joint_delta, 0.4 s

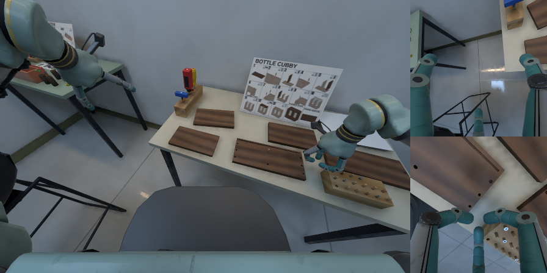R joints 55 78 -53 118 -134 118 -84, 375 -426 86, 0 0 -100, -15 -99 0, 20, tips 0 -18 133, 15 9 132, -16 9 133. L joints 88 56 -52 119 -163 138 -92, 523 328 313, 60 10 -80, 3 -99 -11, 142, tips 0 82 147, 71 -41 147, -71 -41 147. Torso joints 254. Base. Head 0 49. Camera 103 0 547, 66 0 -75, 0 -100 0

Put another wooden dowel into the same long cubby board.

R437610507497588382535501t500500500i500500500m500500500
